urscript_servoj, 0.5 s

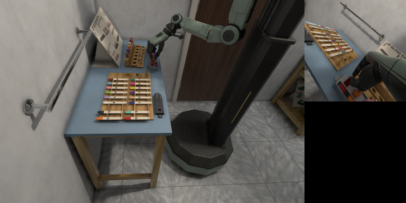R joints 32 -8 99 43 -73 -72, 472 -64 851, 13 8 -99, 82 55 16, 1, tips 20 42 149, 21 71 150, 8 52 88, -14 48 79. Torso joints 785. Base. Camera 328 937 1415, 9 -71 -69, -98 -18 6
servoj([0.5512, -0.1463, 1.7299, 0.7508, -1.2737, -1.2549])
rq_move(253)
set_thumb([0.020, 0.042, 0.149])
set_index([0.021, 0.071, 0.150])
set_middle([0.008, 0.052, 0.088])
set_ring([-0.014, 0.048, 0.079])
set_torso([0.785])
set_base([0.000, 0.000, 0.0000])

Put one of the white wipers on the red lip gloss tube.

servoj([0.4483, -0.1066, 1.7496, 0.5618, -1.3201, -1.0909])
rq_move(255)
set_thumb([0.020, 0.043, 0.149])
set_index([0.021, 0.070, 0.150])
set_middle([0.008, 0.052, 0.089])
set_base([0.000, 0.000, -0.0001])
